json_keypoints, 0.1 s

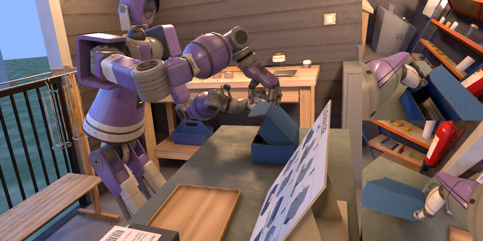R 560 -83 200, -17 20 -96, 98 -8 -19, 40, tips 15 9 124, 15 85 125, 6 43 74, -10 40 66. L 548 94 102, 83 -36 -42, -40 -92 0, 0, tips 15 -40 124, 16 -55 125, 7 -45 62, -10 -43 56. Base. Camera 763 -1093 468, -43 86 -28, 90 41 -11
{"right": {"points": [580.8, -106.9, 315.4, 530.6, -80.4, 205.5, 589.3, -85.3, 193.9], "thumb": [14.8, 9.1, 124.3], "index": [15.3, 84.7, 125.2], "middle": [6.5, 43.5, 74.3], "ring": [-10.0, 40.5, 65.8]}, "left": {"points": [448.1, 137.6, 152.9, 543.7, 84.7, 102.3, 551.7, 103.0, 102.3], "thumb": [15.3, -40.1, 123.9], "index": [16.2, -54.9, 125.2], "middle": [6.6, -44.7, 62.4], "ring": [-10.3, -42.7, 55.9]}, "base": [0.0, 0.0, 0.000]}

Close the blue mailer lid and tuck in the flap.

{"right": {"points": [606.0, -75.9, 316.0, 545.3, -66.2, 208.6, 603.4, -66.4, 192.7], "thumb": [14.8, 8.9, 124.1], "index": [15.2, 84.9, 125.4], "middle": [6.5, 43.1, 74.0], "ring": [-10.0, 40.4, 65.9]}, "left": {"points": [448.5, 137.4, 152.1, 543.7, 84.0, 101.3, 551.8, 102.3, 101.3], "thumb": [14.4, -51.8, 119.8], "index": [18.1, -42.8, 120.8], "middle": [6.6, -44.8, 62.3], "ring": [-10.3, -42.7, 55.8]}}
